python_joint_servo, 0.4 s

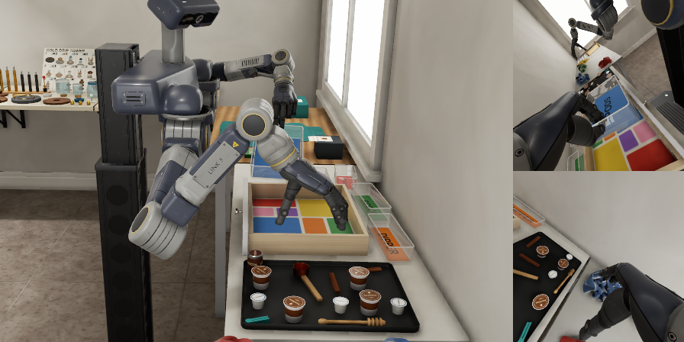R joints 94 70 -40 101 78 -104 -7, 350 -487 1069, 0 0 -100, 100 0 0, 96, tips 15 -12 123, 21 106 124, 4 106 125, -13 107 122, -28 104 102. L joints 88 95 -76 102 143 -88 -70, 334 266 1063, -1 -17 -99, 1 99 -17, 0, tips 15 -42 123, 24 -53 126, 6 -54 125, -10 -43 56, -22 -42 51. Torso joints 541. Base. Camera 211 -1525 1531, 3 94 -33, 100 -2 2
right.servo_j([1.637, 1.215, -0.702, 1.764, 1.365, -1.811, -0.126])
right.gripper.move(0.096)
right.move_thumb(0.015, -0.012, 0.123)
right.move_index(0.021, 0.106, 0.124)
right.move_middle(0.004, 0.106, 0.125)
right.move_ring(-0.013, 0.107, 0.122)
right.move_little(-0.028, 0.104, 0.102)
left.servo_j([1.532, 1.663, -1.318, 1.775, 2.495, -1.542, -1.223])
left.gripper.move(0.000)
left.move_thumb(0.015, -0.042, 0.123)
left.move_index(0.024, -0.053, 0.126)
left.move_middle(0.006, -0.054, 0.125)
left.move_ring(-0.010, -0.043, 0.056)
left.move_little(-0.022, -0.042, 0.051)
torso.move(0.541)
base.move(0.000, 0.000, 0.000)

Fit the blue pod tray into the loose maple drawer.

right.servo_j([1.640, 1.219, -0.705, 1.765, 1.370, -1.809, -0.124])
left.servo_j([1.414, 1.552, -1.415, 1.911, 2.427, -1.276, -1.127])
left.move_thumb(0.021, -0.076, 0.104)
left.move_index(0.018, -0.029, 0.114)
left.move_middle(0.004, -0.032, 0.110)
left.move_ring(-0.011, -0.042, 0.056)
left.move_little(-0.021, -0.041, 0.052)
